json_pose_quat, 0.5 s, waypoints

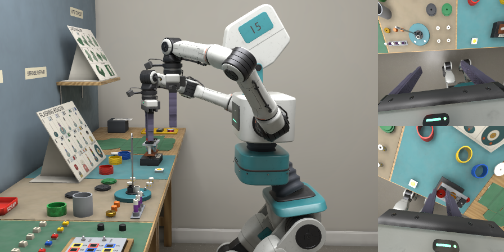R 492 -150 121, 0 0 -100, 24 -97 0, 29. L 396 193 242, 0 0 -100, 0 -100 0, 128. Base. Camera 414 1798 476, -5 -99 -15, -100 5 0
{"right": {"position": [0.492, -0.150, 0.121], "rotation": [0.001, -0.993, -0.119, 0.001], "gripper": 0.029}, "left": {"position": [0.396, 0.193, 0.242], "rotation": [0.000, 1.000, 0.001, 0.000], "gripper": 0.128}, "base": [0.000, 0.000, 0.000]}

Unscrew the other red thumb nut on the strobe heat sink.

{"right": {"position": [0.493, -0.150, 0.119], "rotation": [0.001, -0.979, -0.206, 0.001], "gripper": 0.041}, "left": {"position": [0.397, 0.193, 0.242]}}
